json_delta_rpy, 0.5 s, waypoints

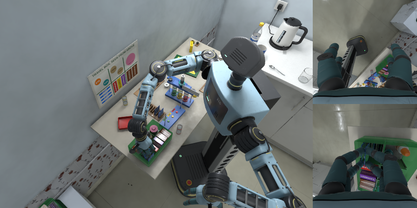R 475 76 104, -16 24 -96, 62 -73 -29, 0, tips 19 -7 131, 19 9 130, -19 8 130, -19 -10 131. L 323 401 318, 0 -1 -100, 94 -34 0, 112, tips 19 66 131, 19 -66 131, -19 -66 131, -19 66 131. Base. Camera 546 508 1190, -15 -55 -82, -97 24 1

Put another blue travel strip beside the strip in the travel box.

{"right": {"position": {"x": -0.5, "y": -0.2, "z": -22.3}, "rotation": {"roll": -0.3, "pitch": 0.3, "yaw": -0.1}, "thumb": {"thumb_x": -0.1, "thumb_y": 4.3, "thumb_z": -1.8}, "index": {"index_x": 0.0, "index_y": -7.8, "index_z": -3.7}, "middle": {"middle_x": 0.0, "middle_y": -6.2, "middle_z": -2.3}, "ring": {"ring_x": 0.0, "ring_y": 8.8, "ring_z": -3.8}}, "left": {"position": {"x": -0.4, "y": -0.9, "z": 0.2}}, "base": {"forward": 0.1, "left": 0.1, "turn_left": 0.0}}
